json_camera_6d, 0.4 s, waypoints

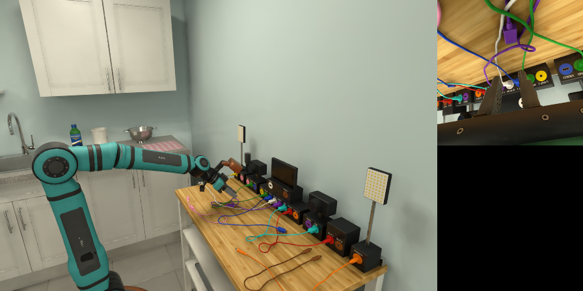R 74 235 1168, 74 62 25, -10 -26 96, 26. Camera 1482, -3 -96 -27
{"arm": {"position": [0.074, 0.235, 1.168], "rotation": [-0.662, 0.737, 0.135, -0.099, -0.265, 0.959], "gripper": 0.026}}

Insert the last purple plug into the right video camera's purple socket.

{"arm": {"position": [0.037, 0.259, 1.186], "rotation": [-0.611, 0.767, 0.199, -0.028, -0.272, 0.962], "gripper": 0.026}}
